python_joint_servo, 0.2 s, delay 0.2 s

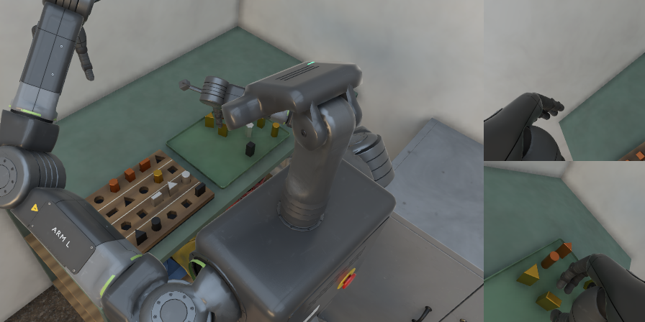R joints 48 40 -50 90 21 -104 95, 524 -344 79, 0 0 -100, 40 -91 0, 29, tips 15 25 124, 24 69 126, 7 69 126, -10 41 66, -21 39 59. L joints 97 10 -52 73 50 -107 46, 566 49 454, 0 0 -100, -100 0 0, 96, tips 15 12 123, 21 -106 124, 4 -106 125, -13 -107 122, -28 -104 102. Torso joints 369. Base. Camera -172 323 992, 44 -49 -75, -69 -72 7
right.servo_j([0.840, 0.690, -0.880, 1.563, 0.371, -1.816, 1.665])
right.gripper.move(0.029)
right.move_thumb(0.015, 0.025, 0.124)
right.move_index(0.024, 0.069, 0.126)
right.move_middle(0.007, 0.069, 0.126)
right.move_ring(-0.010, 0.041, 0.066)
right.move_little(-0.021, 0.039, 0.059)
left.servo_j([1.687, 0.177, -0.901, 1.271, 0.871, -1.869, 0.800])
left.gripper.move(0.096)
left.move_thumb(0.015, 0.012, 0.123)
left.move_index(0.021, -0.106, 0.124)
left.move_middle(0.004, -0.106, 0.125)
left.move_ring(-0.013, -0.107, 0.122)
left.move_little(-0.028, -0.104, 0.102)
torso.move(0.369)
base.move(0.000, 0.000, 0.000)

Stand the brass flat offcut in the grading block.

right.servo_j([0.843, 0.672, -0.876, 1.520, 0.361, -1.824, 1.688])
right.move_thumb(0.015, 0.024, 0.124)
right.move_ring(-0.010, 0.040, 0.066)
